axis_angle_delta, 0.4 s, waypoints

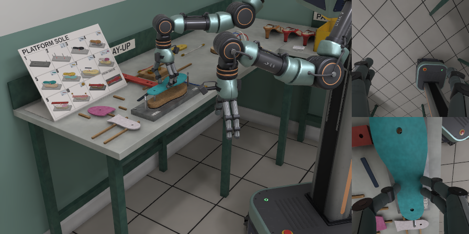R 619 -163 901, 0 1 -100, -62 79 1, 34, tips 0 -26 145, 12 25 146, -12 26 147. L 528 335 971, 0 0 -100, 0 -100 0, 126, tips 0 75 145, 12 -74 147, -12 -74 147. Base. Camera 892 1400 1584, -17 -87 -47, -98 21 -2

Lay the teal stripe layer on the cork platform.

right position: 0.0 0.0 -1.0; rotation: 0.75 -0.66 0.01 0.3; gripper: 2.0; thumb: 0.0 1.6 -0.5; index: 0.0 -1.2 -0.3; middle: 0.0 -1.2 -0.3
left position: 0.0 -0.1 0.0; rotation: 0.74 -0.67 0.03 0.1
base: 0.0 0.1 0.0
